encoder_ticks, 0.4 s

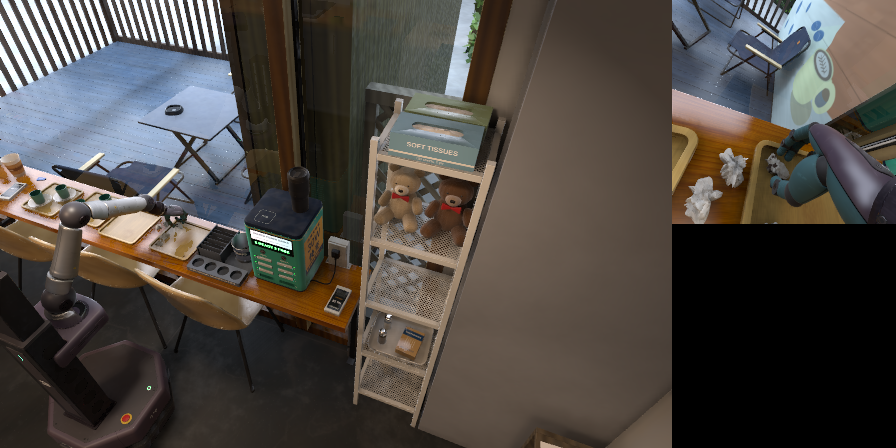R joints 16 33 14 89 -37 27 43, 656 -81 31, 0 0 -100, 93 -37 0, 30, tips 15 26 124, 24 71 125, 6 70 125, -10 40 65, -21 39 59. Torso joints 470. Base. Camera -502 -1362 1474, 68 26 -68, 36 -93 0
2233,2423,2203,3059,1631,2355,2535,30,15,26,124,24,71,125,6,70,125,-10,40,65,-21,39,59,470,0,0,2048

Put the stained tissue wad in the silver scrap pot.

2205,2429,2171,3068,1610,2338,2577,19,15,30,124,24,64,125,6,62,125,-10,40,66,-21,39,60,470,0,0,2048
